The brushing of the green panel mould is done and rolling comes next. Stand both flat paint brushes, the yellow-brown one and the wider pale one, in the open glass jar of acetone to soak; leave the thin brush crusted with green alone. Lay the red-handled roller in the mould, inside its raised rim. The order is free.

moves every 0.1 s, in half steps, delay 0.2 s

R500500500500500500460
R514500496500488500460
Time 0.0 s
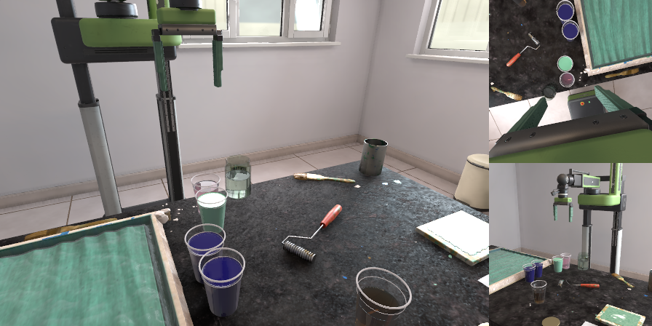C524 R472529412500600500409500459110e458462433

R534500490500472500460
R563500479500448500460
R586500471500428500470
R604500467500414500500
R611500465500408500500
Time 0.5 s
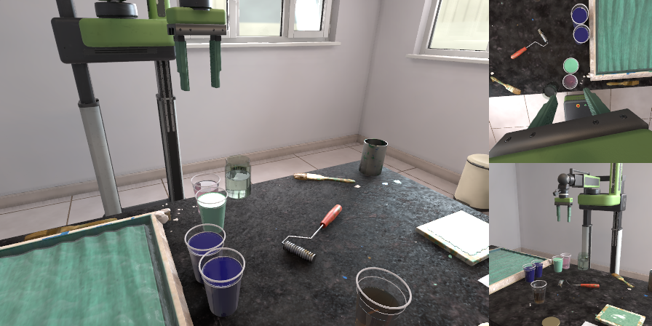C524 R477529411500600500416500445062e463462431

R613500466500408500500
R612500464499408498500
R615500465501406497500
R614500463501406497500
R615500465499406498500
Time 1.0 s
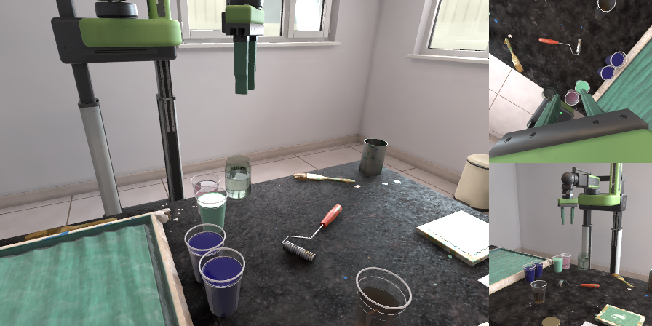C524 R501529403499600500471500404046e486462422

R614500463499408498500
R615500465499408498500
R615500465500408500500
R601500469500418500500
R581500474499436498500
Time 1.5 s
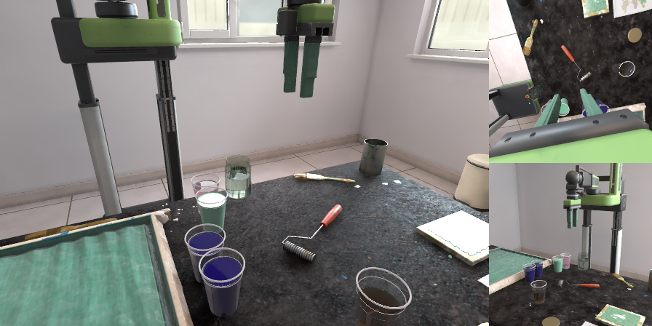C524 R530529394500600500550500413046e510462413

R549500483499460498500
R523500492499480498500
hold
hold
hold
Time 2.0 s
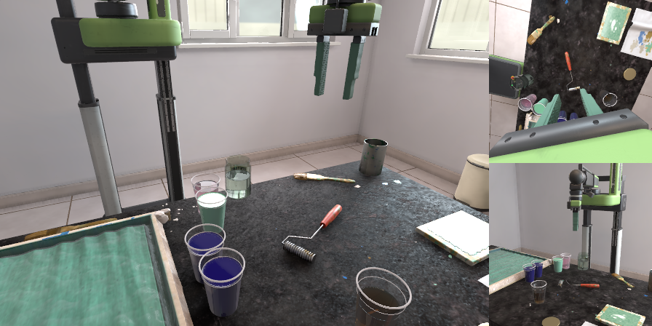C524 R544529390499600500578501438046e526462407

hold
R500504500
R500514500e500514500
R500524500e500524500
R500534500e500534500
R500544500e500542500
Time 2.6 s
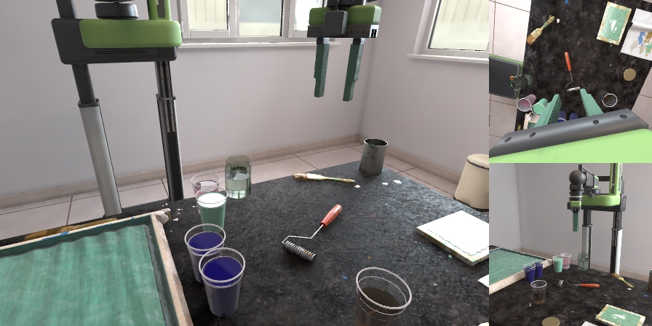C524 R544530390500600500579500438046e526463407

R500552500e500550500
R500562500e500554500
R500566500e500554500
R500566500e500554500
R500568500e500552500
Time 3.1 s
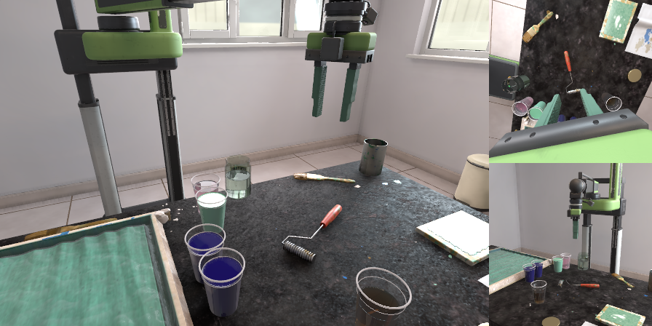C524 R544541390500600500579500438046e526473407

R500566500e500552500
R500566500e500552500
R500568500e500552500
R500568500e500552500
R500568500e500552500
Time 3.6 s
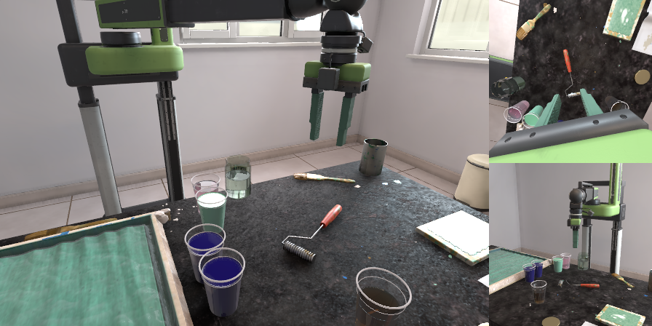C524 R544554390500600500579500438046e526485407

R500568500e500552500
R500568500e500552500
R500568500e500552500
R500568500e500552500
R500566500e500552500
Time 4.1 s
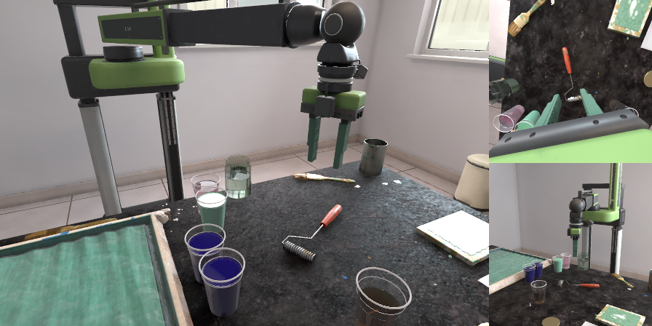C524 R544565390500600500579500438046e526498407

R500566500e500552500
R500566500e500552500
R500566500e500552500
R500566500e500552500
R500566500e500552500
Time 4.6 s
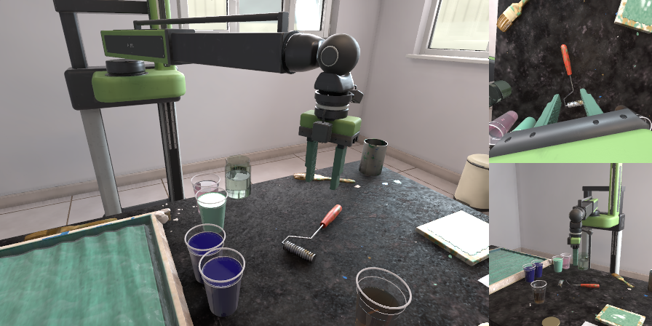C524 R544579390500600500579500438046e526510407

R500566500e500552500
R500566500e500552500
R500564500e500552500
R500558500e500552500
R500548500e500548500
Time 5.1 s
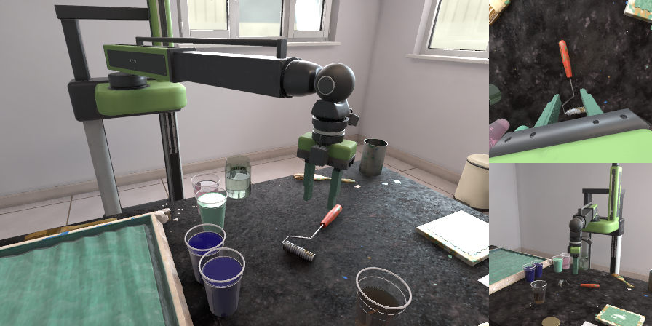C524 R544591390500600500579500438046e526523407

R500536500e500536500
R500520500e500520500
hold
hold
hold
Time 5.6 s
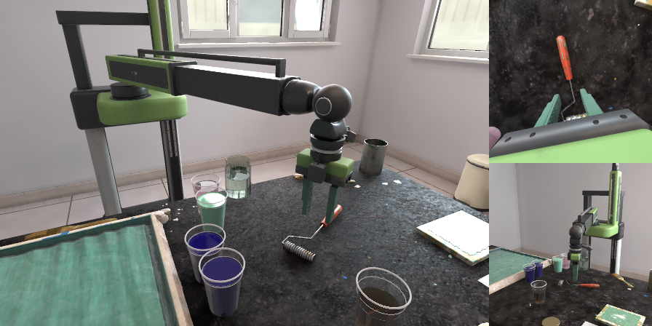C524 R544600390500600500579500438046e526532407

R500502500
R500514500e500514500
R500532500e500532500
R502550499e500546500
R502556499e500552500
R500554500e500554500
R500540500e500540500
